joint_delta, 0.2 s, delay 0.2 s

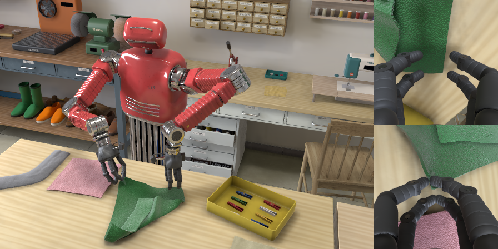R joints 71 -2 -64 73 61 -71 55, 573 202 55, 20 54 -82, 95 9 29, 0, tips 17 -18 145, 18 -1 144, -18 4 147, -18 -5 148. L joints -38 124 23 110 105 -59 76, 462 398 46, 2 2 -100, -76 -66 -3, 40, tips 19 28 146, 18 -28 147, -18 -28 147, -18 28 147. Torso joints 398. Camera 1613 1100 1074, -76 -43 -49, -50 87 2

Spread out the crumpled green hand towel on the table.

R500500500500500500500499t501525487i500467474m500460469r500541468 L465502497498473534479501t500500500i500500500m500501500r500500500
